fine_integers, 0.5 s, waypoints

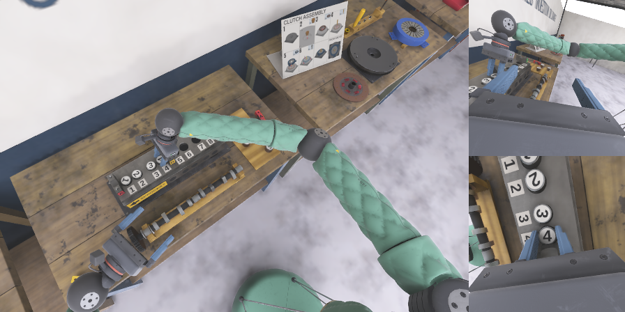R 891 78 119, -1 37 -93, 100 1 0, 34. L 653 198 275, 24 -97 -7, -97 -25 3, 110. Base. Camera 481 118 983, 28 -30 -91, -59 -80 8
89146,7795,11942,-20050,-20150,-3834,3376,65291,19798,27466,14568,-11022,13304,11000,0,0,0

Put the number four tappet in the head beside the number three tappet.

89131,7800,11943,-20068,-20150,-3835,4876,65310,19828,27451,14570,-11024,13304,11000,-30,-1,-1
